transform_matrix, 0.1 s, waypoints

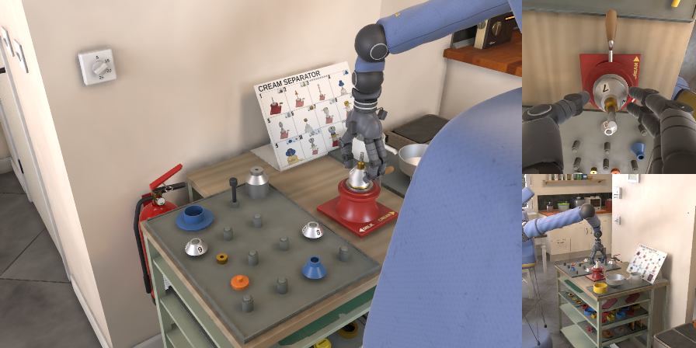R 707 -184 157, 0 0 -100, -98 -20 0, 63, tips 0 -44 177, 15 42 178, -15 42 178. Base. Camera -289 521 849, 80 -33 -51, -39 -92 -3
matrix: 0.195 -0.981 0.001 0.707 -0.981 -0.195 -0.001 -0.184 0.001 -0.001 -1.000 0.157; gripper: 0.063; thumb: 0.000 -0.044 0.177; index: 0.015 0.042 0.178; middle: -0.015 0.042 0.178
base: 0.000 0.000 0.000

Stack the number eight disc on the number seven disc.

matrix: 0.208 -0.978 0.004 0.697 -0.978 -0.208 -0.005 -0.158 0.006 -0.003 -1.000 0.177; gripper: 0.067; thumb: 0.000 -0.046 0.177; index: 0.015 0.043 0.178; middle: -0.015 0.044 0.178
